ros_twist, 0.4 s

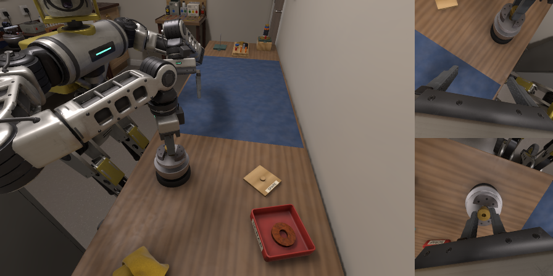R 400 -188 121, 0 0 -100, -56 83 0, 27. L 360 21 160, 20 -40 -90, -90 -45 0, 110. Base. Camera 602 -555 502, -19 73 -65, 97 26 1

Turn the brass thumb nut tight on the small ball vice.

right_twist: {linear: {x: -0.001, y: 0.000, z: -0.001}, angular: {x: 0.00, y: 0.00, z: -0.28}}
right_gripper: {position: 0.000}
left_twist: {linear: {x: 0.000, y: 0.000, z: 0.000}, angular: {x: 0.00, y: 0.00, z: 0.00}}
left_gripper: {position: 0.110}
cmd_vel: {linear: {x: 0.000, y: 0.000}, angular: {z: 0.000}}
